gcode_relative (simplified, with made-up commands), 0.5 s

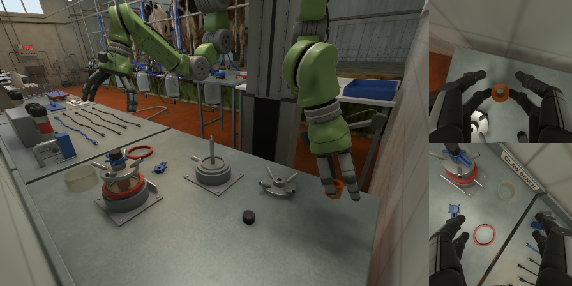R 566 -232 232, 40 -3 -91, 58 -76 28, 122, tips 18 -69 147, 18 69 147, -18 69 147, -18 -69 147. L 404 415 111, -8 39 -92, 98 21 1, 50, tips 19 33 147, 18 -33 147, -18 -21 146, -18 21 145. Base. Camera 827 438 383, -67 -60 -44, -65 76 -4

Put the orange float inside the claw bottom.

T1 G91 G1 X-0.3 Y-0.4 Z0.1 A0.0 B0.0 C0.0 S122.3
T2 G91 G1 X12.2 Y-104.2 Z37.4 A-0.2 B0.0 C-19.5 S50.1
